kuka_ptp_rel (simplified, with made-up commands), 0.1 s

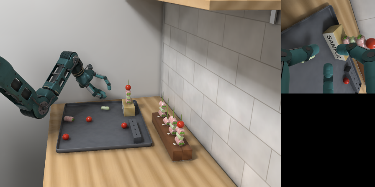R joints -50 31 99 0 -92 96, 511 368 93, 76 -9 -64, 29 -84 46, 36, tips 0 -27 152, 22 13 152, -23 13 152. Torso joints 633. Base. Camera 355 -980 587, 22 91 -35, 97 -24 1

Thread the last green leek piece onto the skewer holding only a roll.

PTP_REL {A1 -0.29, A2 -2.39, A3 1.72, A4 -1.37, A5 0.41, A6 -9.00}
GRIP(39.6)
